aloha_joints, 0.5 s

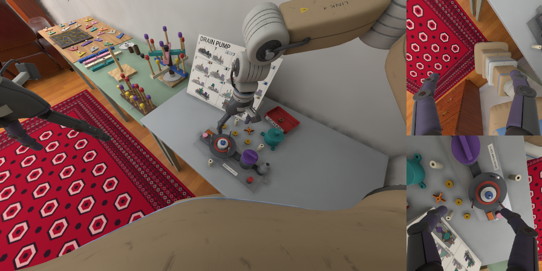R joints 109 19 -111 105 -72 14 71, 355 -192 146, 0 0 -100, -25 97 0, 98, tips 0 -58 146, 0 57 147. L joints 151 40 -122 131 -67 41 -93, 264 241 307, 0 0 -100, 0 -100 0, 126, tips 0 75 146, 0 -74 147. Torso joints 569. Base. Camera 68 -40 567, 53 -6 -84, -15 -99 -2
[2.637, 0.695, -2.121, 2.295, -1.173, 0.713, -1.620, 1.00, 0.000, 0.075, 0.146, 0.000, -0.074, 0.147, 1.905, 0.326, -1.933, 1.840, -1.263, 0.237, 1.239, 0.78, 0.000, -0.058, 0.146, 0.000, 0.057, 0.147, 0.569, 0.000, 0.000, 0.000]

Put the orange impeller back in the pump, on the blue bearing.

[2.638, 0.697, -2.123, 2.294, -1.175, 0.712, -1.623, 1.00, 0.000, 0.075, 0.146, 0.000, -0.074, 0.147, 1.974, 0.467, -2.080, 1.726, -1.224, 0.296, 0.818, 0.52, 0.000, -0.045, 0.146, 0.000, 0.035, 0.147, 0.569, 0.000, 0.000, 0.000]
